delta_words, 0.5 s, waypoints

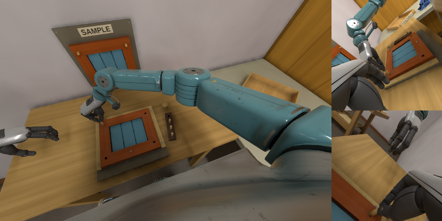R -298 461 270, -5 100 -2, -94 -6 -33, 0, tips 15 42 124, 16 53 126, 7 43 71. L -433 415 139, 11 99 9, -76 14 -64, 66, tips 15 -6 125, 21 -87 125, 4 -87 125. Base. Camera 1403, 0 82 57, 100 0 0

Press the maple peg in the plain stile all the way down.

R down 7 away 1t500504499i501496499m500500498 L close 1t500500500i500499500m499500500 B500500500
